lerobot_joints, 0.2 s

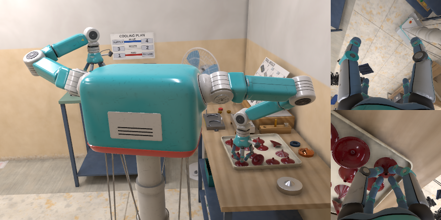R joints 38 82 -81 126 57 -58 -28, 263 -382 35, 0 -1 -100, -1 100 -1, 19, tips 0 -17 123, 17 0 123, 0 16 123, -17 0 123. L joints 67 83 -38 116 -73 109 -37, 368 355 397, 0 0 -100, 0 -100 0, 126, tips 0 73 123, 73 0 123, 0 -73 123, -73 0 123. Torso joints 585. Base. Camera -1035 -324 796, 91 21 -37, 21 -98 -5
{"right_j1.pos": 37.6, "right_j2.pos": 82.1, "right_j3.pos": -80.9, "right_j4.pos": 126.1, "right_j5.pos": 56.6, "right_j6.pos": -57.6, "right_j7.pos": -27.8, "right_grip.pos": 15, "right_thumb_x.pos": 0.0, "right_thumb_y.pos": -16.6, "right_thumb_z.pos": 123.1, "right_index_x.pos": 16.5, "right_index_y.pos": 0.0, "right_index_z.pos": 123.1, "right_middle_x.pos": 0.0, "right_middle_y.pos": 16.1, "right_middle_z.pos": 123.0, "right_ring_x.pos": -16.5, "right_ring_y.pos": 0.0, "right_ring_z.pos": 123.1, "left_j1.pos": 66.8, "left_j2.pos": 82.8, "left_j3.pos": -37.7, "left_j4.pos": 116.1, "left_j5.pos": -72.7, "left_j6.pos": 108.5, "left_j7.pos": -37.2, "left_grip.pos": 100, "left_thumb_x.pos": 0.0, "left_thumb_y.pos": 72.7, "left_thumb_z.pos": 123.1, "left_index_x.pos": 72.8, "left_index_y.pos": 0.0, "left_index_z.pos": 123.1, "left_middle_x.pos": 0.0, "left_middle_y.pos": -72.8, "left_middle_z.pos": 123.1, "left_ring_x.pos": -72.8, "left_ring_y.pos": 0.0, "left_ring_z.pos": 123.1, "t1.pos": 584.7, "forward.pos": 0.0, "left.pos": 0.0, "turn_left.pos": 0.0}

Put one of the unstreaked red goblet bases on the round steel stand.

{"right_j1.pos": 36.8, "right_j2.pos": 81.1, "right_j3.pos": -81.2, "right_j4.pos": 125.0, "right_j5.pos": 55.3, "right_j6.pos": -56.8, "right_j7.pos": -27.7, "right_grip.pos": 8, "right_thumb_x.pos": 0.0, "right_thumb_y.pos": -11.6, "right_thumb_z.pos": 123.1, "right_index_x.pos": 11.5, "right_index_y.pos": 0.0, "right_index_z.pos": 123.1, "right_middle_x.pos": 0.0, "right_middle_y.pos": 11.1, "right_middle_z.pos": 123.0, "right_ring_x.pos": -11.5, "right_ring_y.pos": 0.0, "right_ring_z.pos": 123.1, "left_j1.pos": 66.8, "left_j2.pos": 82.8, "left_j3.pos": -37.7, "left_j4.pos": 116.1, "left_j5.pos": -72.7, "left_j6.pos": 108.6, "left_j7.pos": -37.2, "left_grip.pos": 100, "left_thumb_x.pos": 0.0, "left_thumb_y.pos": 72.7, "left_thumb_z.pos": 123.1, "left_index_x.pos": 72.8, "left_index_y.pos": 0.0, "left_index_z.pos": 123.1, "left_middle_x.pos": 0.0, "left_middle_y.pos": -72.8, "left_middle_z.pos": 123.1, "left_ring_x.pos": -72.8, "left_ring_y.pos": 0.0, "left_ring_z.pos": 123.1, "t1.pos": 584.7, "forward.pos": 0.0, "left.pos": 0.0, "turn_left.pos": 0.0}
